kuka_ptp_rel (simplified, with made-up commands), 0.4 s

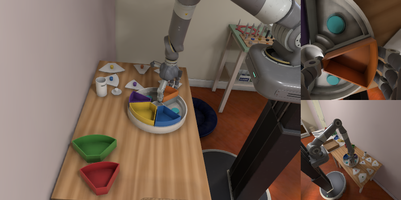R joints -13 59 -32 120 71 32 19, 468 -125 71, 0 0 -100, -35 -94 -1, 104, tips 0 -66 176, 30 57 178, 0 61 178, -30 57 178. Torso joints 916. Camera 493 829 812, 4 -76 -65, -99 -13 9

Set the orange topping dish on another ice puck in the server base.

PTP_REL {A1 0.03, A2 0.06, A3 0.09, A4 -0.04, A5 0.06, A6 -0.09, A7 0.03}
GRIP(111.5)
SET_thumb({thumb_x 0.0, thumb_y -17.1, thumb_z -1.0})
SET_index({index_x 0.0, index_y 11.9, index_z -0.1})
SET_middle({middle_x 0.0, middle_y 9.7, middle_z -0.1})
SET_ring({ring_x 0.0, ring_y 11.0, ring_z 0.5})
